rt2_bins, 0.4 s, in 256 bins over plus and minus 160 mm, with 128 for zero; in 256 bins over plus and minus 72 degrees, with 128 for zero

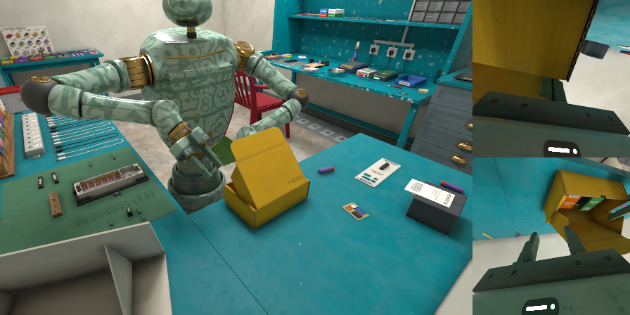R 509 -186 156, 64 35 -68, -46 89 2, 50. L 547 79 97, 100 1 -6, -1 100 0, 2. Base. Camera 1046 -492 578, -69 50 -53, 59 81 -1

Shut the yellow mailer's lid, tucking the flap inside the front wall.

0 140 133 175 118 153 159 139 128 128 128 128 128 128 255 128 128 128
